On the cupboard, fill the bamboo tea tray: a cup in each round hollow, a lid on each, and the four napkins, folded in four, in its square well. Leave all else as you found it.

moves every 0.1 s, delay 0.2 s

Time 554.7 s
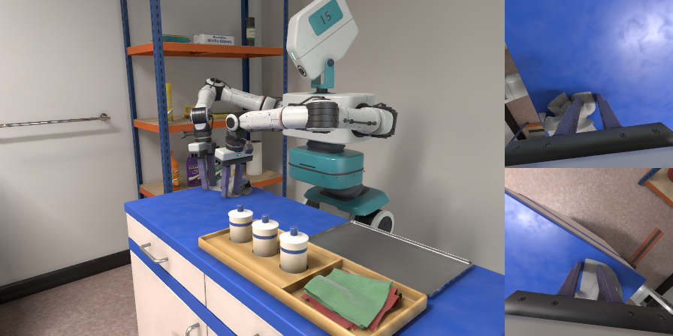C515 R461608580509600495548500588037e461520655 L482607555487598516423500437039e548533497

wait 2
L499503499
hold
R499504500
hold
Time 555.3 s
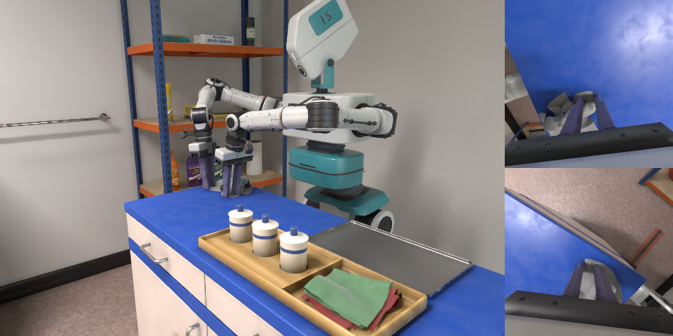C515 R461608580509600495548500588025e461520655 L482607555487598516423501437026e548533497

hold
L500502499
hold
L500503499
R499503500
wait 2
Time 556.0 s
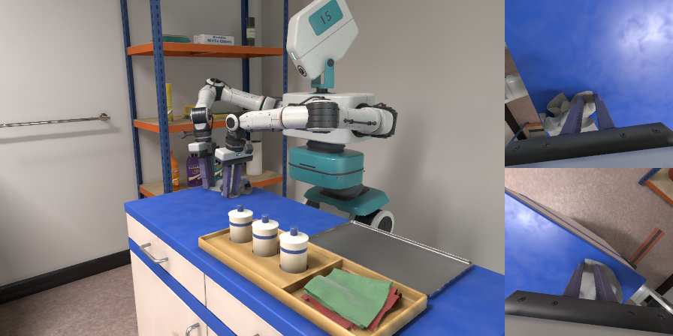C515 R461608579509599495548500588025e461520655 L482607555487598517423501437026e548533497

R500504501
hold
hold
hold
hold
hold
hold
hold
R500503500
hold
hold
R500504501
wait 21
R499503500500500499490 L500503500500500500490
R500504500500500499490 L500503500500500500490
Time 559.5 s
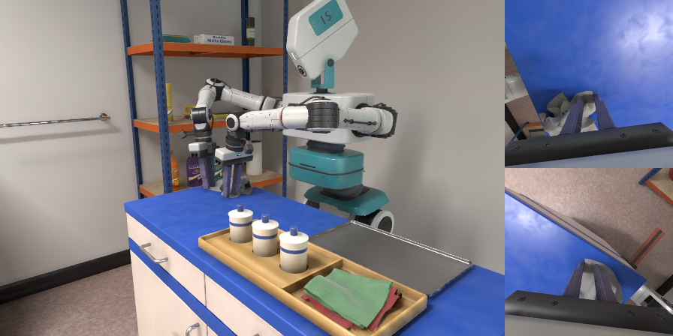C515 R461608580508600495548501588025e461520655 L482607555487598517423501437026e548533497

R500504500500500500490 L500503499500500500490
L499503499499500500490
L499503499499500500496
R499503501500500500497
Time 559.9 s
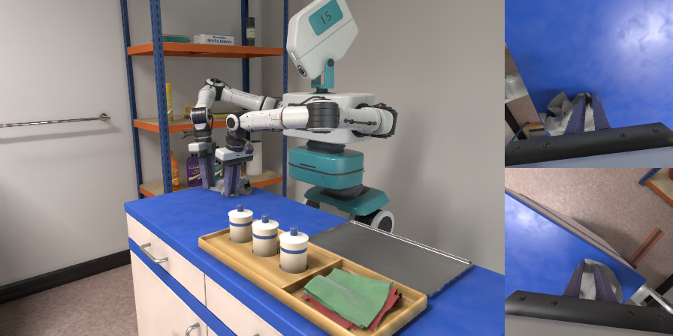C515 R461608579509599495548500588022e461520655 L482607555487598517423501437016e548533496

L500503499500500500503
R500504500
hold
hold
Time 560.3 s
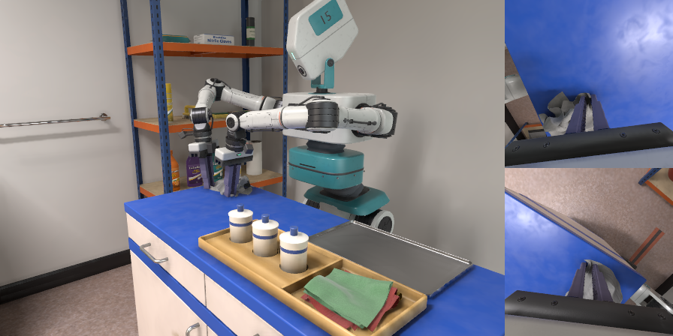C515 R461608580509600495548500588015e461520655 L481607555487598516423500437013e548533497

hold
R499503501
hold
R499504500
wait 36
R500503501500500500494 L500502500500500500493
R500504501500500500494 L500503500500500500493
R500504500500500500494 L500503500500500500493
hold
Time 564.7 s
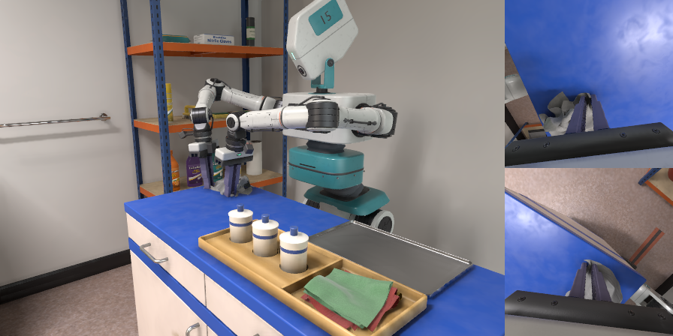C515 R461608580509600495548500588012e461520655 L481607555487598516423500437013e548533497

R499504501500500499495
R499504501 L500503499500500499495
R500504501
hold
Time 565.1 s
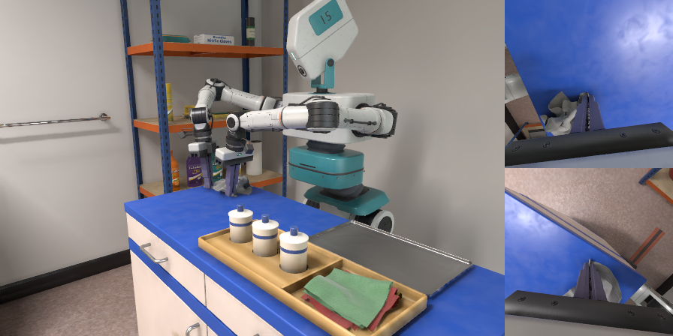C515 R461608579509599495548500588002e461520655 L482607555487598516423500437002e548533497

hold
hold
hold
hold
hold
hold
hold
hold
hold
hold
R500505501
hold
R500504501
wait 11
R500505501
hold
R500504501
hold
hold
hold
hold
L500502499
hold
L500503499
hold
hold
hold
hold
hold
hold
hold
R500505501
hold
R500504501
hold
hold
hold
hold
hold
hold
hold
R500501501 L500500499
R500498501 L500498499
R499495500 L499494499
R499491499 L500490498500499501500
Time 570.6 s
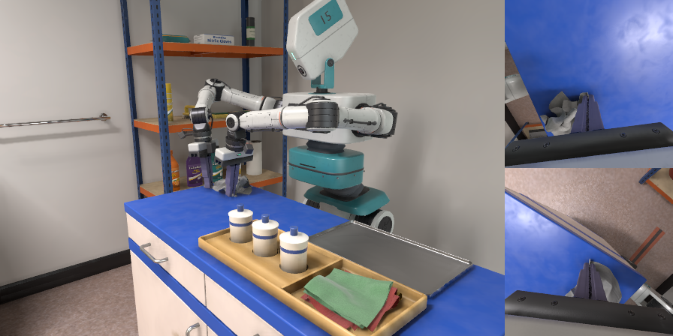C515 R461607579509599495548500588002e461520655 L482607555487598516423501437002e548533497

R499489499 L500488498
R499488499 L500488498
R499486499499505502500 L500486496498501501500
R498483498497509503500 L500484494497502503500
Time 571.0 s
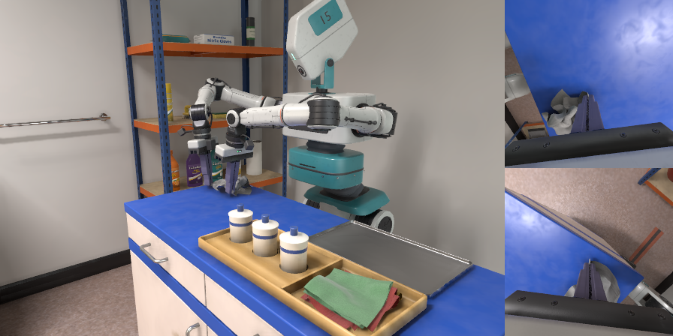C515 R461604579509599495548500588002e462519655 L482603554486598516423500436002e549531496

R497480496497511503500 L500480492497502504500
R496478494497512503500 L498478488497502503500
R496476493497512503500e506487504 L498476485497502503500
R496474492496512503500e506487503 L498474484498501504500
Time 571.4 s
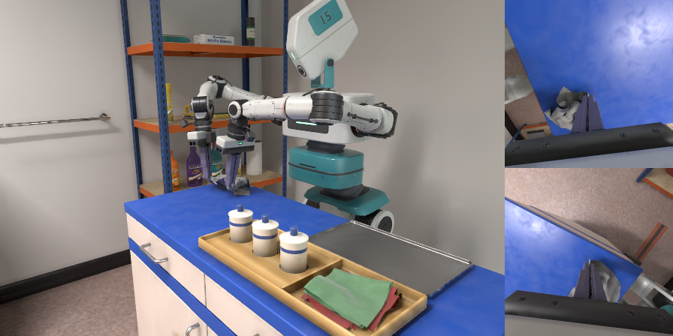C515 R460597578505599491558504582002e463516658 L482596551483598513422495438002e551527495

R495473491496511503500e506487501 L498473483497501504500
R495473490497511503500 L498473482497502503500
R495473490497512503500 L498474481497502503500
R495474489496511503500 L498474481497501504500
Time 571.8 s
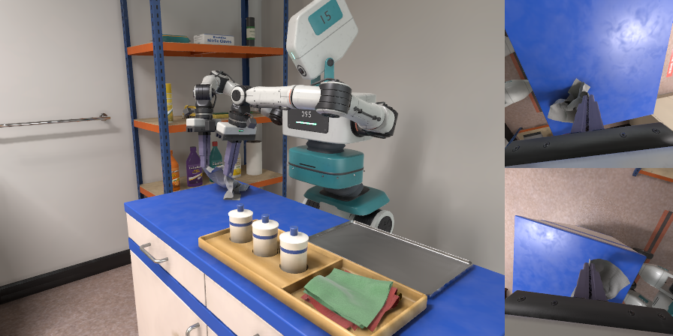C515 R458585575498599485571512570002e466511659 L481585544478597510421488440002e555521493

R495475489496506504500 L498475481497501504500
R494476488497502504500 L498476482497500504500
R495476487497500504500 L497476481497500504500
R496476485497500504500 L497476480496500504500
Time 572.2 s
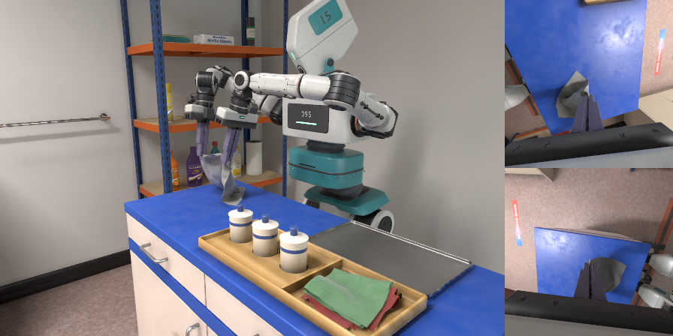C515 R456574570491598481579519558002e468506658 L480573536473596506421481442002e560517491

R496476484497500505500 L498477479496500504500
R496477483497500505500e506488489 L498476479497500504500
R496476481497500504500e507487488 L499476478497500504500
R496476480497500504500 L499476477497500504500
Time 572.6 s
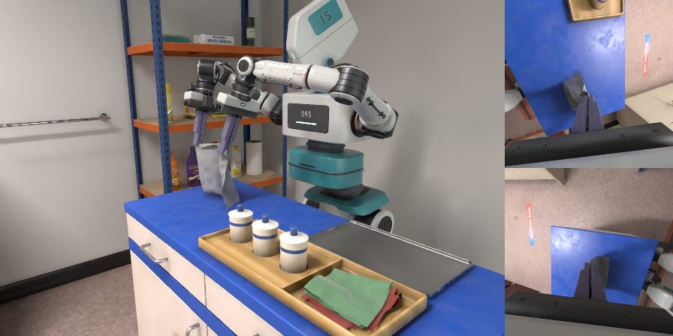C515 R454563564485596477578526557002e470502654 L479563528467594501422473443002e565513489

R496477478497500504500 L498477476497500505500
R496477477497500505500 L498476475496500505500
R497476476497500505500 L498476474496500504500
R496476476497500504500 L499476474497499504500
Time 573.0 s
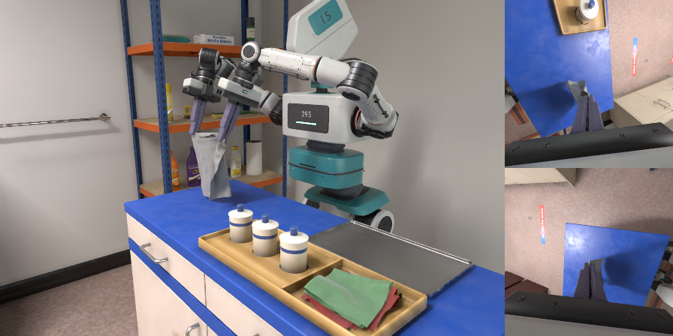C515 R452554556480594473577533555002e472497648 L478553519462592498423467445002e569510488

R496477475497500504500 L499476473497499504500
R496477473497500505500 L498476472496500504500
R496476472497500505500 L498476472496500504500
R496478474497500504500 L499477473497500504500
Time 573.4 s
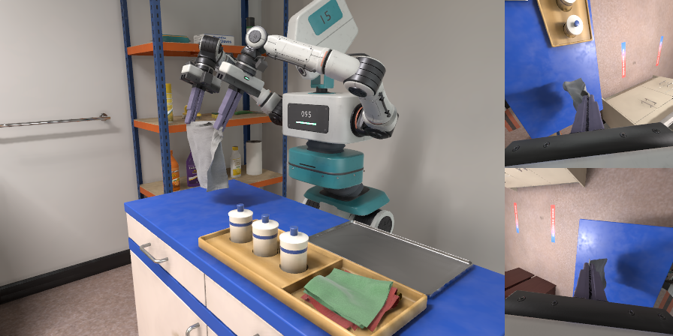C515 R451543545474591469574539554002e475493639 L477543508456590494426460446002e573508487

R497487484498500503500 L499486483498500503500
L500496494
L500500499
L500500500
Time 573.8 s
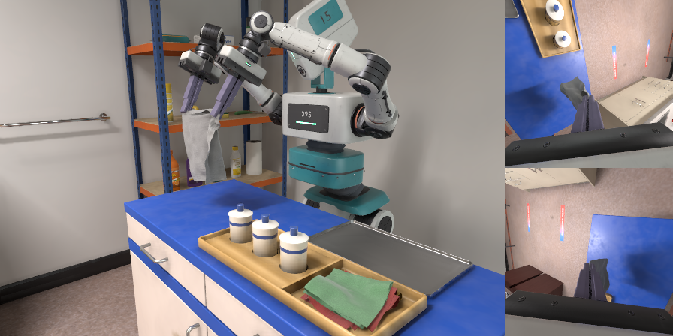C515 R450533533469588465571546553002e478491630 L476533496451586490428453448002e576506486

hold
hold
hold
hold
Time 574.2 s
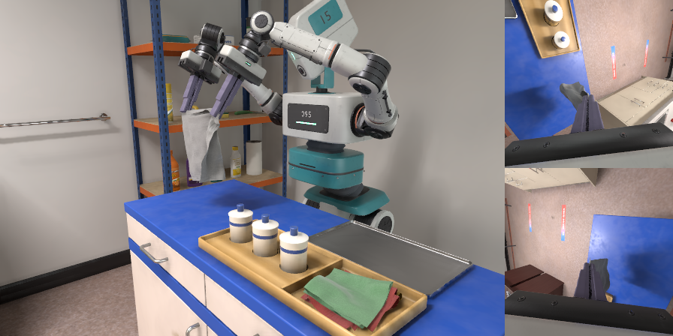C515 R450533533468588464571547552002e478491630 L476533496450586490429453448002e576506486

hold
hold
hold
hold
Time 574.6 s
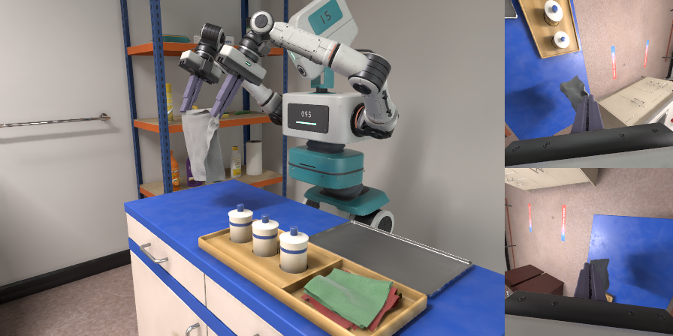C515 R450533533468588464571547552002e478491630 L476533496450586490429453448002e576506486

hold
hold
hold
hold
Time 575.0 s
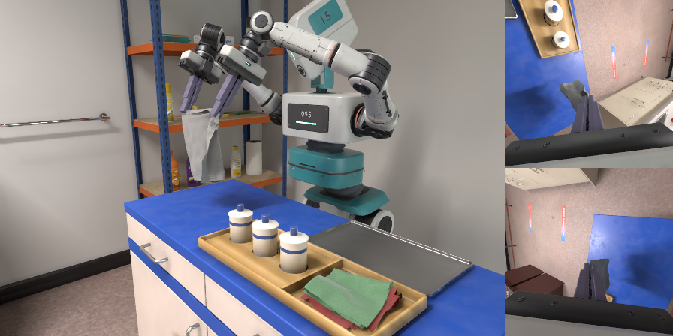C515 R450533533468588464571547552002e478491630 L476533496450586490429453448002e576506486

hold
hold
hold
hold
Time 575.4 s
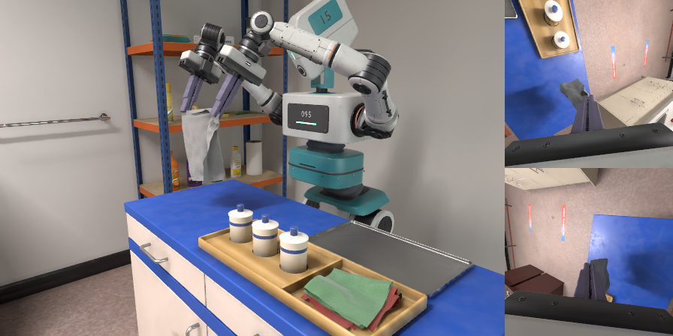C515 R450533533468588464571547552002e478491630 L476533496450586490429453448002e576506486

hold
hold
hold
hold
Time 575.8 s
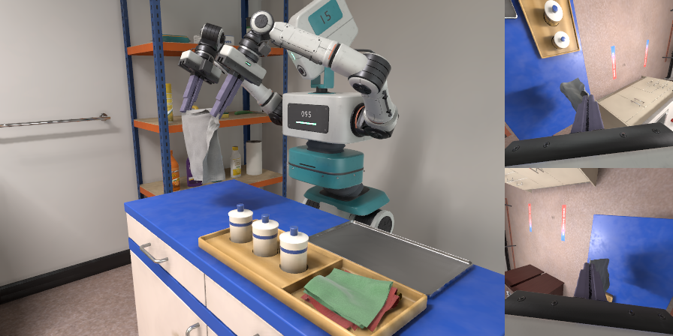C515 R450533533468588464571547552002e478491630 L476533496450586490429453448002e576506486

hold
hold
hold
hold
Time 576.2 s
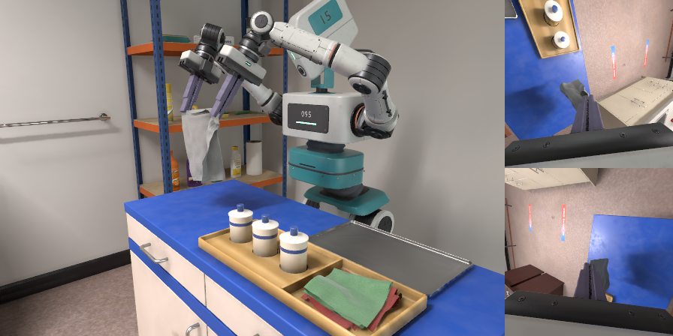C515 R450533533468588464571547552002e478491630 L476533496450586490429453448002e576506486

hold
hold
R496501499500501501500 L498501498
R482502489499501502500e501502490 L484502488498499501500
